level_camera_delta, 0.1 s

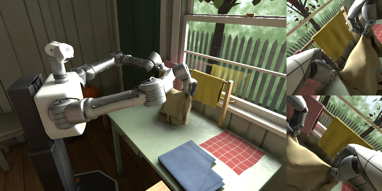R 290 534 1034, 4 100 3, 76 -5 64, 0, tips 19 51 131, 26 63 136, 5 61 135, -11 56 132. L 185 534 1196, 5 100 1, -99 5 -15, 0, tips 20 -58 129, 29 -65 137, 5 -47 130, -11 -52 131. Base. Camera 1598, -1 46 89, 100 2 0

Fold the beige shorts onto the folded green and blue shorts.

R477519491500500499500t503529483i495475489m500488494r500500500 L477519490500500499501t503476484i490531486m500500500 B500500500
